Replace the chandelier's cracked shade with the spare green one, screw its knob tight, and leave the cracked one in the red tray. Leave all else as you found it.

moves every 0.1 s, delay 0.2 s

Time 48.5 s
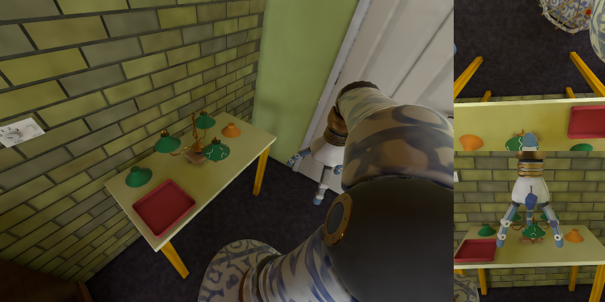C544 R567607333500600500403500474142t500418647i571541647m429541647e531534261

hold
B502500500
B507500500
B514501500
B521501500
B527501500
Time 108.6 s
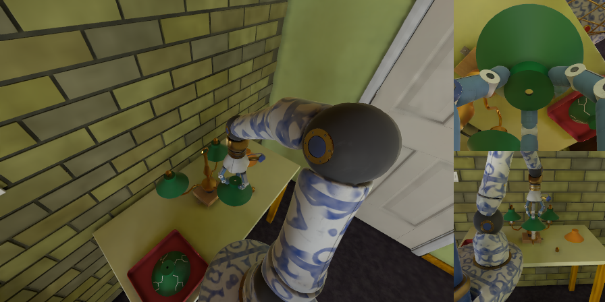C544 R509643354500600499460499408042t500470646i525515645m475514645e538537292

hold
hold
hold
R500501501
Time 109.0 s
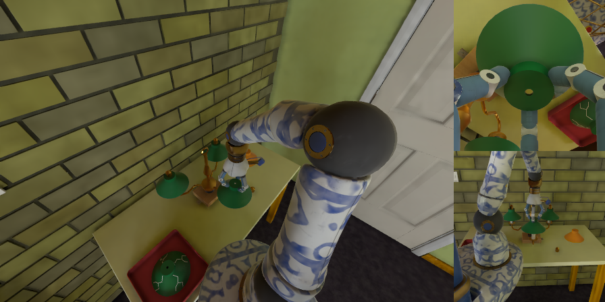C544 R509645354500600500460500408042t500470646i525515645m475515645e538537293

R500502501
R500505500e505502504
R500507500
R500509500i484490493m517491493
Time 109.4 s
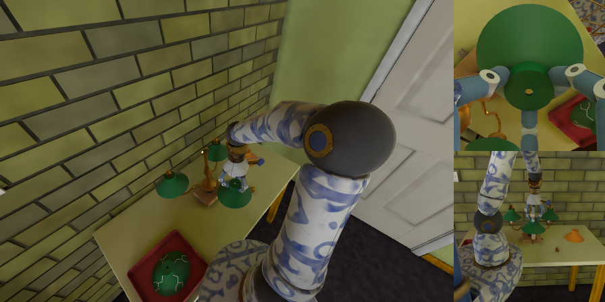C544 R509646354500600499460500408042t500470646i525515645m475515645e539538294

R499509500
R500509500
R501508500
hold
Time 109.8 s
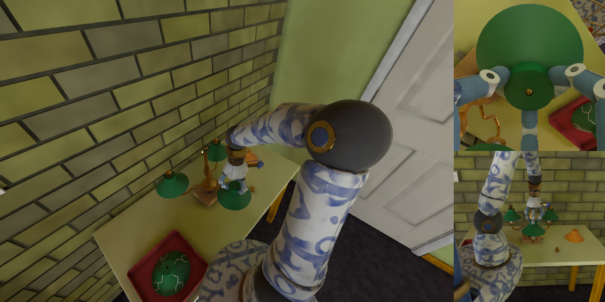C544 R509650354500600500460500408042t500470646i525514645m475515645e541539297

hold
hold
R500500500
Rt500510496i488492495m513493495
Rt500504499i496497499m505497499
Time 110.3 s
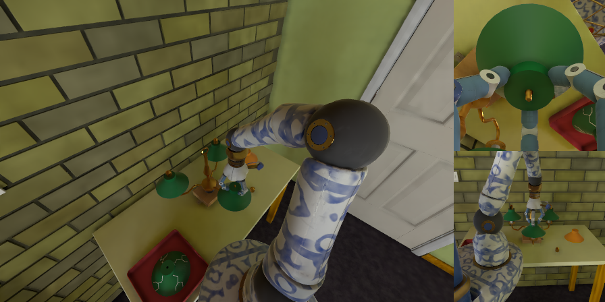C544 R509651354500600500460500408042t500471646i525514645m475515645e541539298

R500499500t500499500i501500500m499500500
Rt500499500i501501500m499501500
R500498500t500498500i501501500m499501500
R500493500t500498500i501501500m498501500
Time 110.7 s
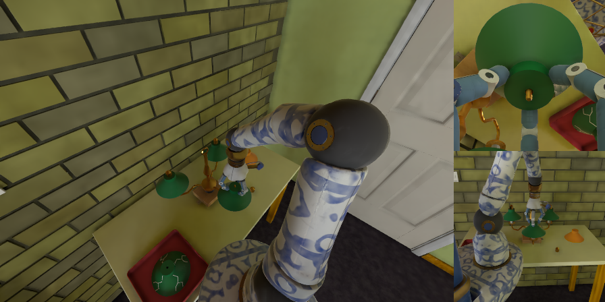C544 R509651354500600500460500408045t500469646i527515646m474515646e541539298

R500487500t500495500i504502500m496502500
R500479500t500495500i505503500m495503500
R503473503
R513475515i503502501m497501501
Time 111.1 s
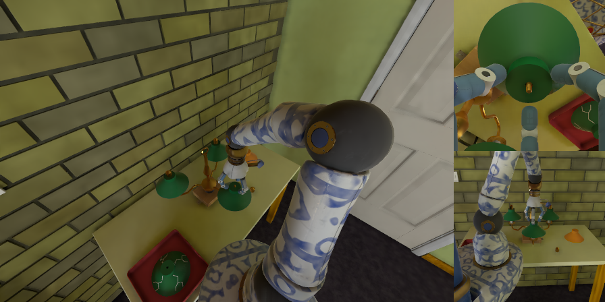C544 R509646354500600500460500408054t500464646i530517646m470518646e539538294

R524482528
R533492537
R535501539
R533513537t500499501
